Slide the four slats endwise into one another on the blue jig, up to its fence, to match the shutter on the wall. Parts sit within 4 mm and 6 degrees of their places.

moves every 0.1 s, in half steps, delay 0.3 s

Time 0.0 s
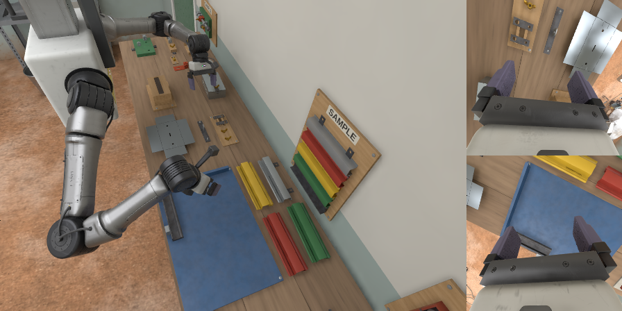C550 R487676369530585544584499445094e406674321 L475684502510592462414489450094e418653582

hold
R500496500 L500496500
R500488500e500488500 L500488500e500488500
R500478500e498476501 L500478500e500478500
R500468500e498466501 L500468500e500468500
R500460500e500460500 L500460500e500460500
R500450500e503454498 L500450500e501452502
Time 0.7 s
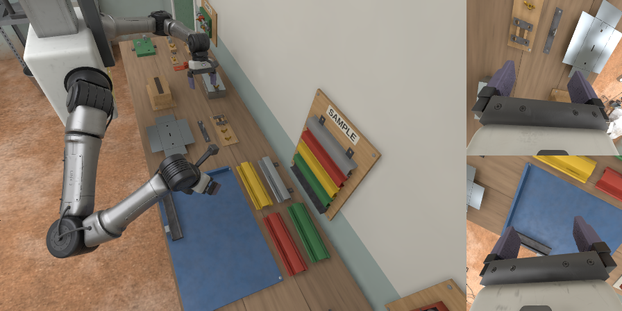C550 R487674369530585544584499445094e406673321 L474682502510592462414489450094e418652582

R500448500e505456497 L500448500e503454501
R500458500e502462499 L500458500e500460500
R500462500e501462502 L500462500e500462500
R500460500e500460500 L500462500e500460500
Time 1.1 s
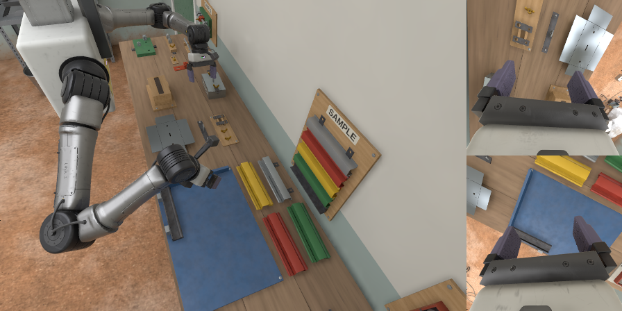C550 R487665369530585544584499445094e406664320 L474673502510592462414489450094e418643582

R500462500e500460500 L500462500e500460500
R500462500e500462500 L500460500e500462500
R500462500e500462500 L500460500e500462500
R500462500e500462500 L500462500e500462500
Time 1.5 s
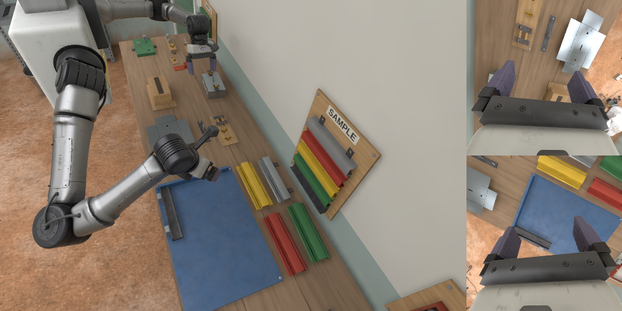C550 R487656369530585544584499445094e406656320 L474664502510592462414489450094e418634582

R500464500e500464500 L500466500e500464500
R500464500e500464500 L500466500e500464500
R500464500e500462500 L500462500e500464500
R500464500e498462501 L500462500e500464500
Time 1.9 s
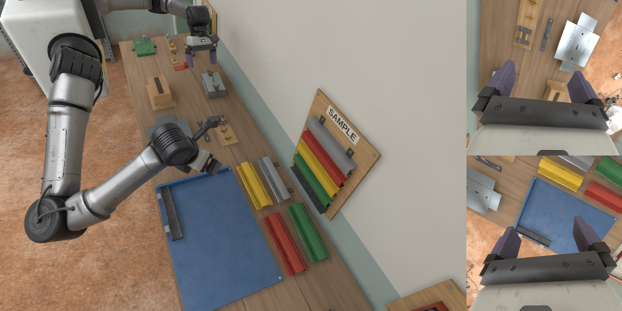C550 R487647369530585544584499445094e406647320 L474655502510592462414489450094e418626582

R500462500e501462502 L500462500e500462500
R500462500e501462502 L500464500e500462500
R500460500e500460500 L500460500e500460500
R500462500e500460500 L500462500e500460500
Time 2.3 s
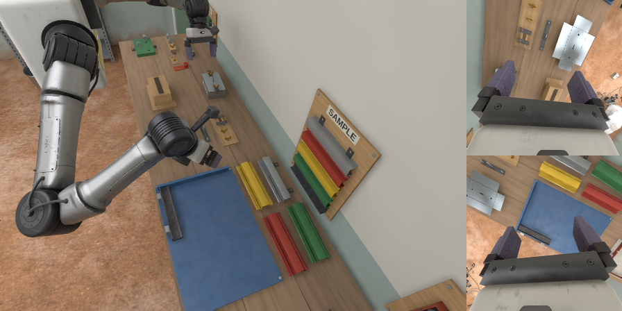C550 R487639369530585544584499445094e406639320 L474647502510592462414489450094e418618582

R500462500e500460500 L500462500e500460500
R500466500e498462501 L500466500e500464500
R500474500e495466503 L500474500e497468499
R500488500e497480502 L500488500
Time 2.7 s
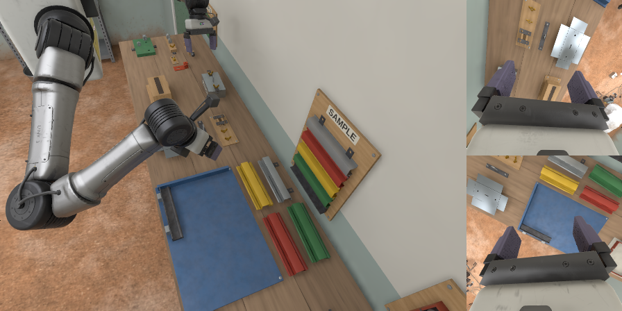C550 R487631369530585544584499445094e406631320 L474639502510592462414489450094e418609582

hold
R500500500
hold
hold
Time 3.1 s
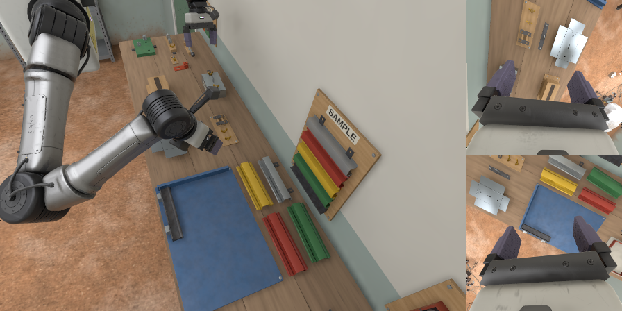C550 R487627369530585544584499445094e406624321 L475635502510592462414489450094e418603582

L500498500
B500499504
B500497516
B500494533
B500490549
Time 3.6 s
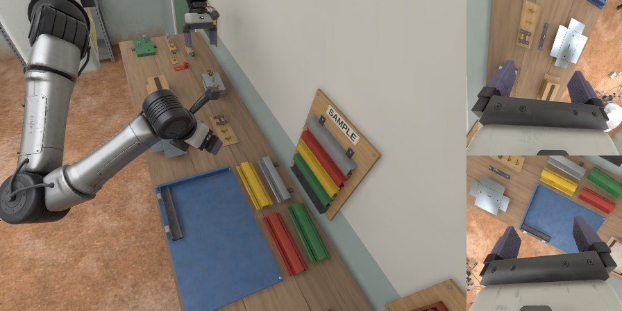C550 R487626369530585544584499445094e406624321 L474635502510592462414489450094e418603582

B499488560
B499487565
B499487565
B498488560
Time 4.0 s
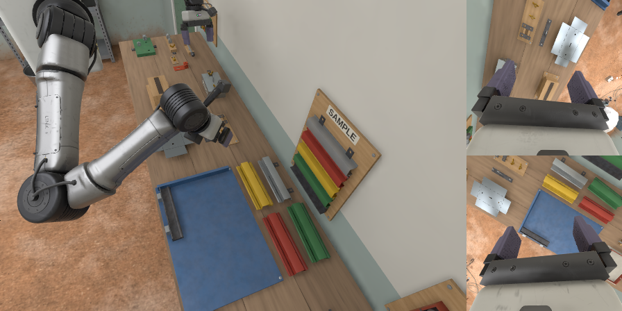C550 R495626378526585547588499453094e418624322 L471634509513592463419489443094e407603583

B497490550
B498493536
B499497518
hold
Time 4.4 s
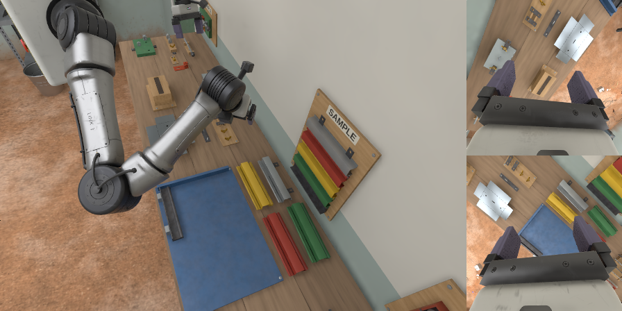C550 R509626397516585551596499471094e445624328 L460634522520592467431489428094e384603582

hold
hold
hold
hold
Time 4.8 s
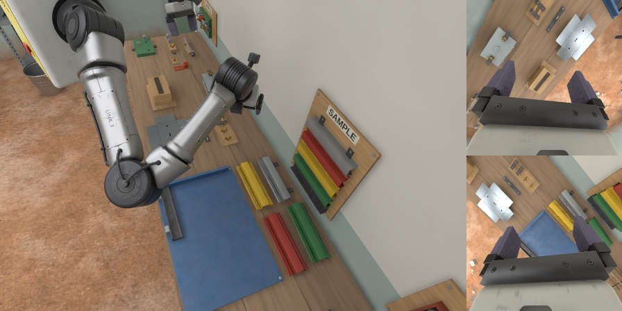C550 R513626405513585552597499478094e454624331 L455634526522592468437489424094e375603581

hold
R502500502504500501500
R503504508511500502500e494506501
R508508513521502502500e488508500
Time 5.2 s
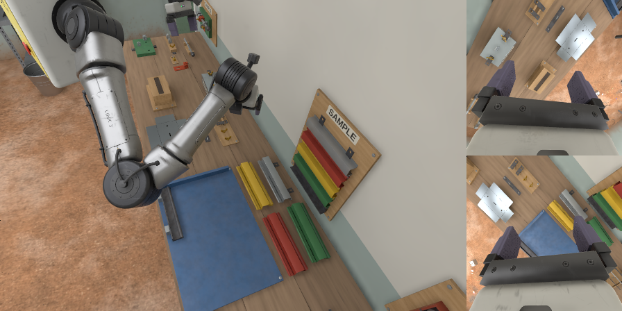C550 R513626405513585552597499477094e453624331 L455634526522592468436489424094e375603581

R513508518531506505500e482514501
R520508519540510507500e478520504
R529510517548514508500e472524505
R539510512556520507500e466528506
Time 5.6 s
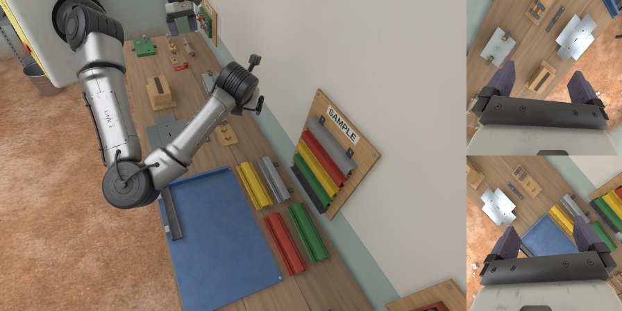C550 R514627406512580559597502477094e452625331 L455634526522592468436489424094e375603581

R547512500558528506500e463530508
R558518484558538506500e459532509
R565524466558548506500e457532511
R568536448554554509500e455530512
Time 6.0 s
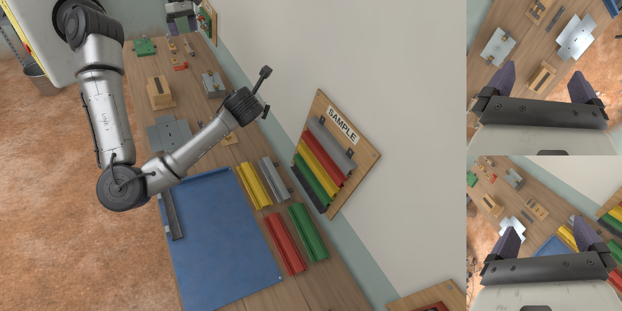C550 R520629410516556582594517470094e446630332 L455634526522592468436489424094e375603581

R567550430546560510500e456528514
R561564416539562512500e458526513
R549574410533562515500e460524513
R535580411525558516500e464520512
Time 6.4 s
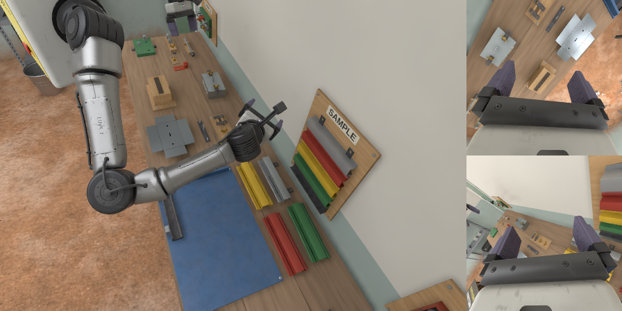C550 R533634403543520588579539453094e438637335 L455634526522592468436489424094e375603581

R522580415517552515500e468516512
R512572427513544514500e475514508
R505558444508532511500e481510507
R501538461505522507500
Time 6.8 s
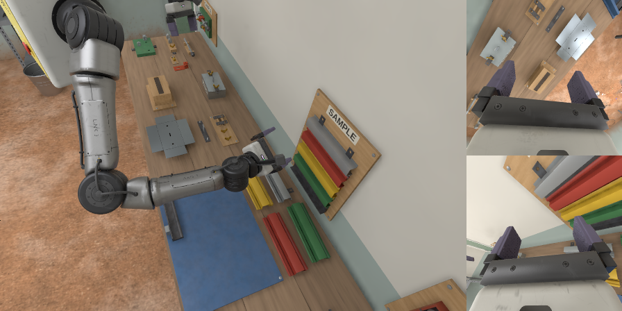C550 R544650384577507564548560436094e429642338 L455634526522592468436489424094e375603581

R501518482503512506500
R499506496
R500500500
hold
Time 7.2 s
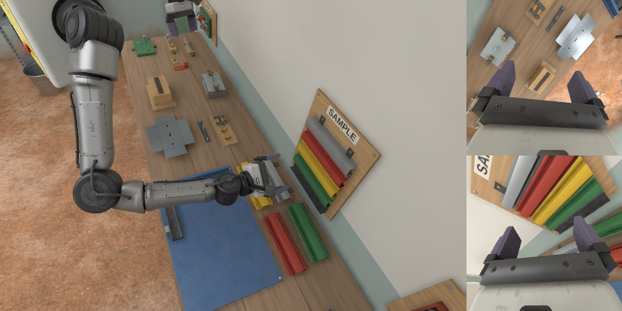C550 R546663371590510543526568431094e425645340 L455634526522592468436489424094e375603581

hold
R502500500
R506502497500504498500
R515504493498510498500
R526510487498516500500
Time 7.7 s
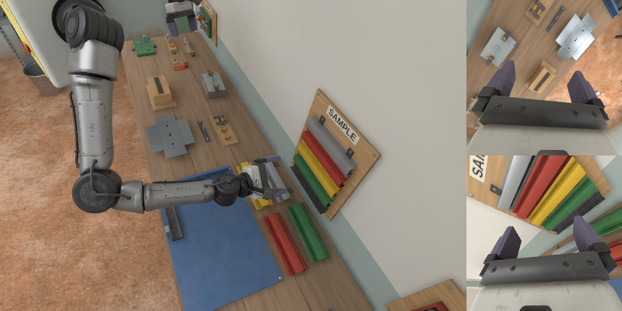C550 R546664371590511541523568431094e425644340 L455634526522592468436489424094e375603581

R537516479498522500500
R545522476498530500500
R548528473496536501500
R551532467493542505500e543518527
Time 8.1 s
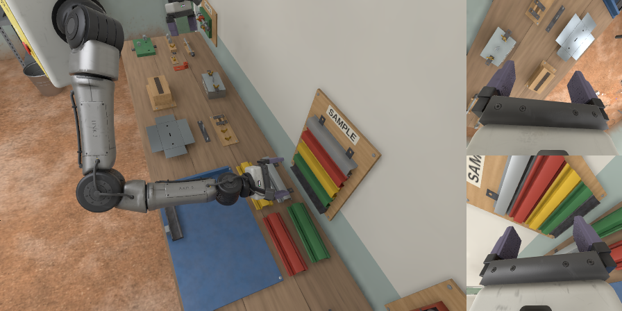C550 R549665369593511535519568429094e427646341 L455634526522592468436489424094e375603581

R550538463492546510500e550518530
R546542464490548514500e552516534
R541546465489550518500e557514537
R533548466488550524500e559512538
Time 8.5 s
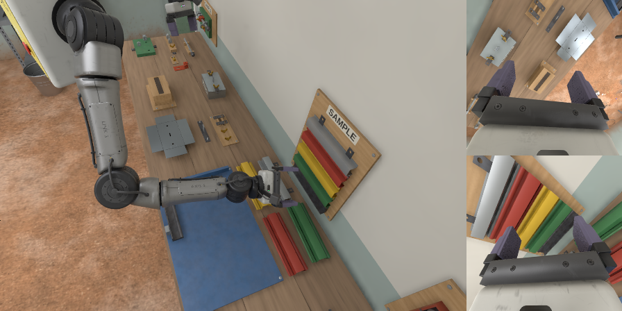C550 R560671363599513509499565424094e435650346 L455634526522592468436489424094e375603581

R523546470487548531500e560508540
R514544475487548533500e560504540
R505538481488544535500
R496534487488540539500
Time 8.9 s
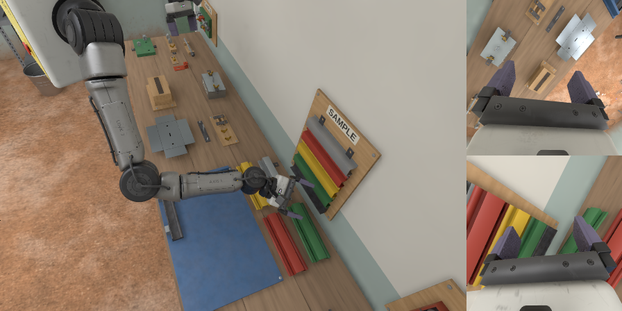C550 R569681355593525472463557426094e447653355 L455634526522592468436489424094e375603581

R490526492490538538500
R487520498492534536500e551492534
R484512503494528534500e543488527
R482506501495524531500e537490524
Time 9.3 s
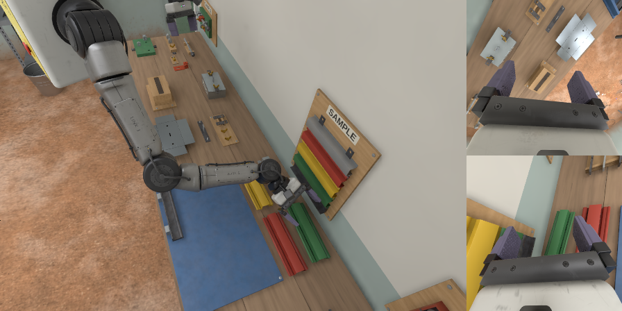C550 R570689351569543442428535440094e459654363 L455634526522592468436489424094e375603581

R485504505497520527500e530492521
R489502506498514521500e523492514
R490500504498510514500
hold
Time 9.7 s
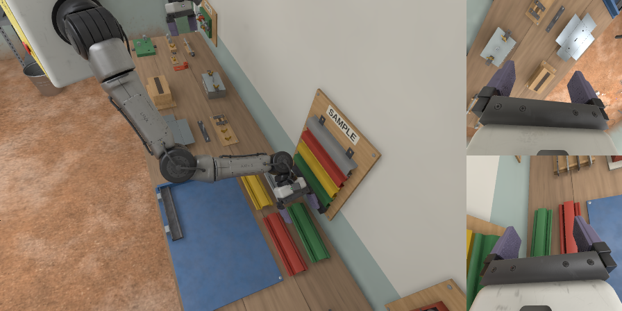C550 R567692351542554427410511457094e468652370 L455634526522592468436489424094e375603581

hold
hold
R500500500500500500493
hold
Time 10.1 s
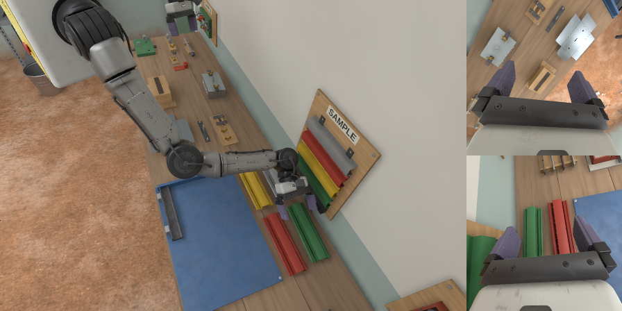C550 R565693352530557423407500464094e472651372 L455634526522592468436489424094e375603581

hold
hold
hold
R502506500
R506516499500502500500
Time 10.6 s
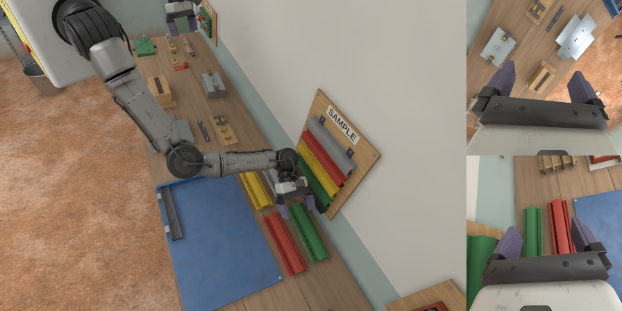C550 R565693352530557423407500464087e472651372 L455634526522592468436489424094e375603581

R511530496500504500500
R517544495500504500500
R517548495500504500500
R514542498500504500500
R508532499
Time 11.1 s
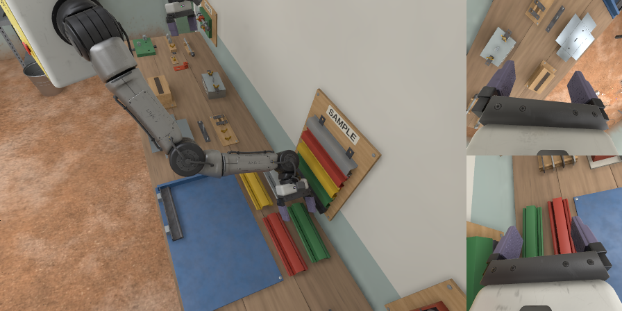C550 R566696352529557423406500465087e474650375 L455634526522592468436489424094e375603581

R504524499
R500516500
hold
hold
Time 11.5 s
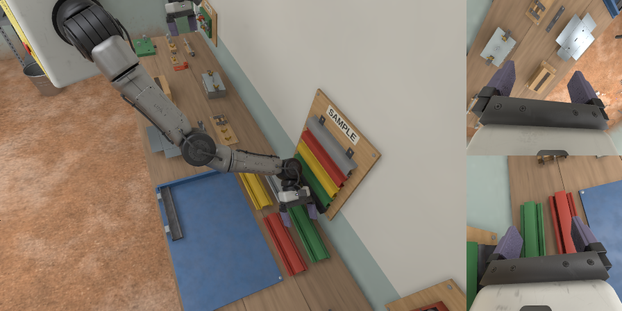C550 R569705351526557422405500468087e481648382 L455634526522592468436489424094e375603581

R500500500500500500460
R500500500500500500460
R500500500500500500460
R500500500500500500460
R500500500500500500460
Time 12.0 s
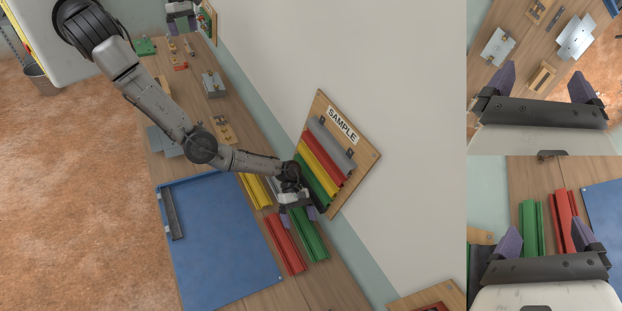C550 R569707351527557422405500468087e482648384 L455634526522592468436489424094e375603581

R500500500500500500460
R500500500500500500460
R500500500500500500460
R500500500500500500460
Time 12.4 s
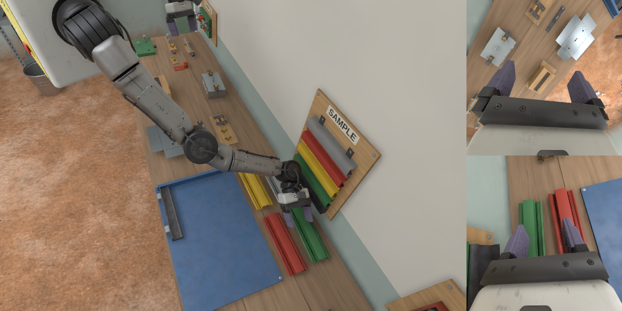C550 R569707351527557422405500468056e482648384 L455634526522592468436489424094e375603581

R500500500500500500461
hold
hold
hold
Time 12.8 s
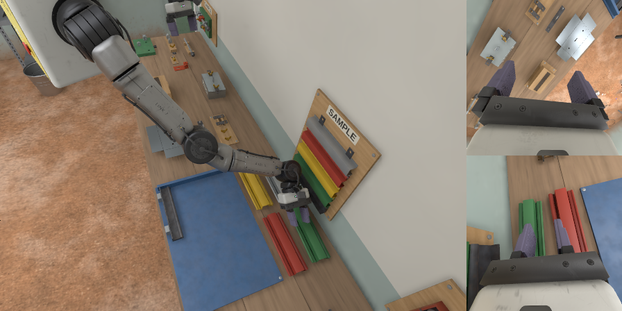C550 R569708351527557422405500468030e482648384 L455634526522592468436489424094e375603581

hold
R500496500
R500484500
R500466500
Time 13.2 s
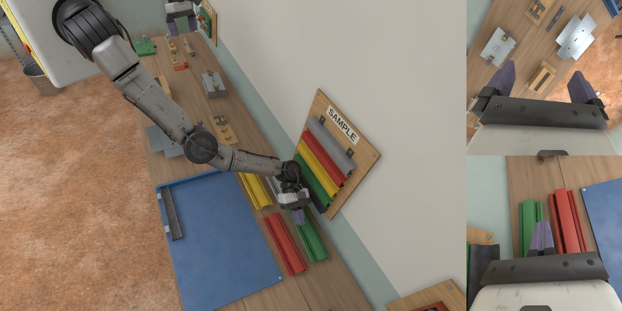C550 R569708351527557422405500468000e482648384 L455634526522592468436489424094e375603581

R495448497
R484444493
R459460485
R435482477500498500500
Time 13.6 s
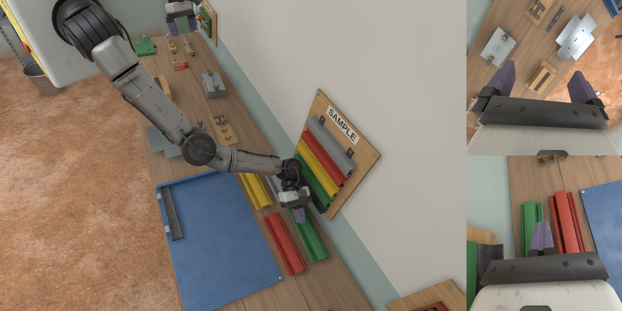C550 R569704351527557422405500468000e481648381 L455634526522592468436489424094e375603581

R415496468
R404502464500498502500
R402502462e402512440
R402502462498498500500e402508448
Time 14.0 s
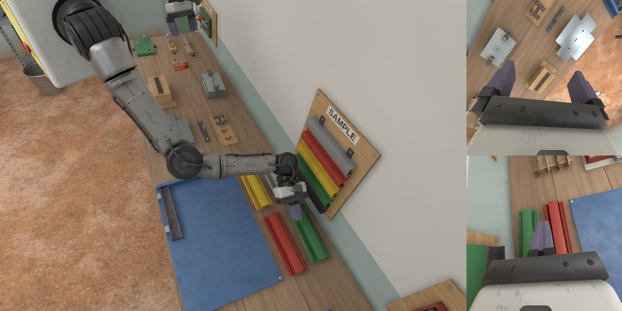C550 R561695348527557422406501467000e470651369 L455634526522592468436489424094e375603581

R400502462498498500500e400500450
R402502462500498500500e403492454
R402502462500498500500e403488458
R402502462500498500500e402484462
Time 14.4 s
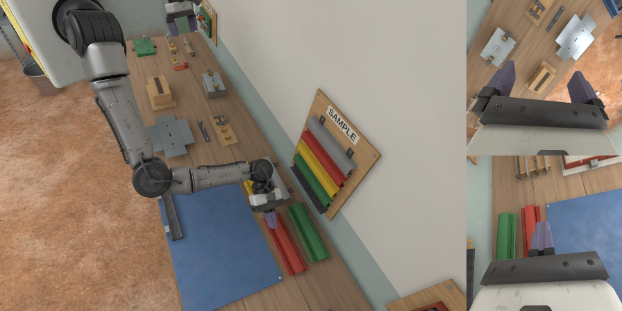C550 R540695340528557423406500465000e449653356 L455634526522592468436488424094e375603581

R402500462500498500500e403478468
R402500464500496500500e404474472
R402502464
R404502464500498500500
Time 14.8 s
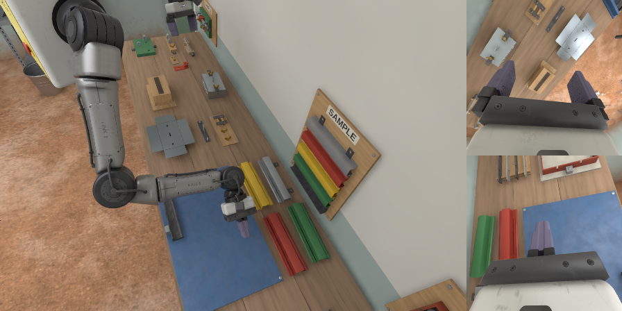C550 R518695332530557423407500464000e427651346 L455634526522592468436489424094e375603581

R406502463500498500500
R413510466498498500500
R433528475
R457542485500498500500
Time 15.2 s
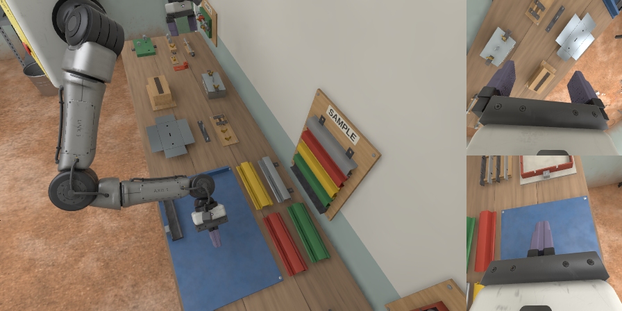C550 R497695324532557424408500461000e406644341 L455634526522592468436489424094e375603581

R481542493
R493530497
R500516500
hold
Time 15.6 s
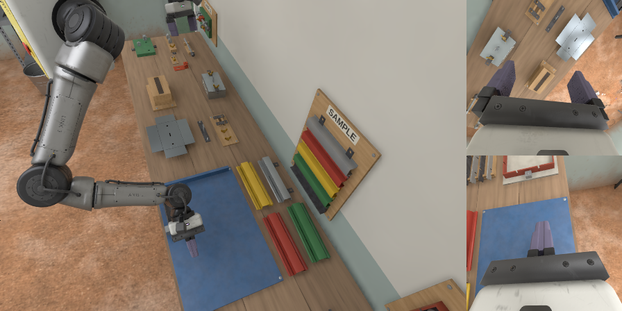C550 R482700318533556424408500460000e394640341 L455634526522592468436489424094e375603581

hold
hold
hold
B500498500
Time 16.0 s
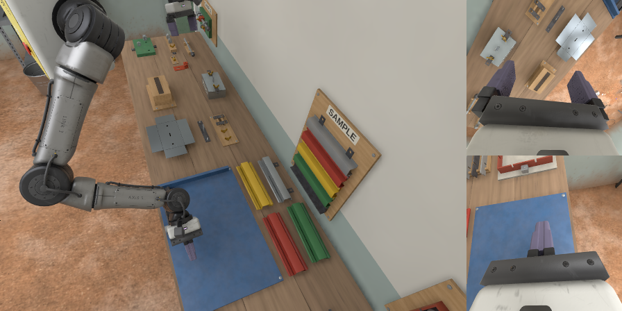C550 R481705318533556424408500460000e394641342 L455634526522592468436489424094e375603581

B496488503
B490475508
B487464511
B487463511
B489472508
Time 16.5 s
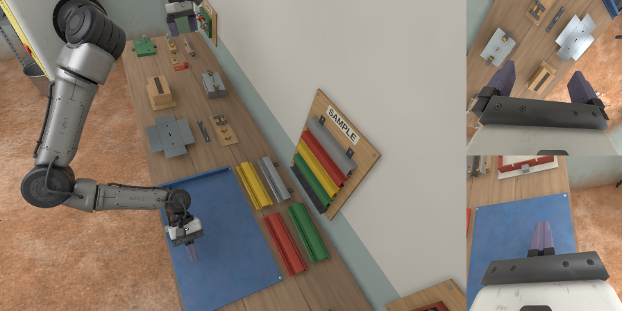C550 R483705317534557425409500459000e395641340 L456634524522592468437489423094e375603579

B495487504
hold
hold
hold
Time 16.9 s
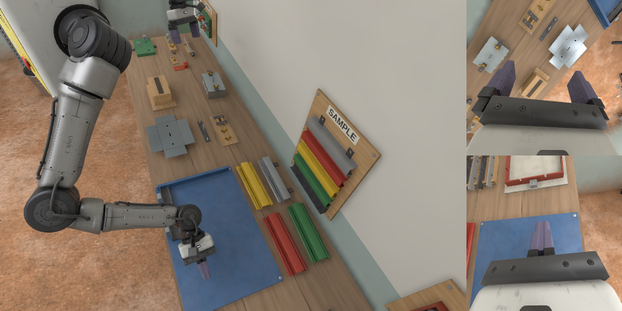C550 R493704304536556425410500457000e404641327 L459635511523592468439488422094e377603565

hold
hold
hold
hold
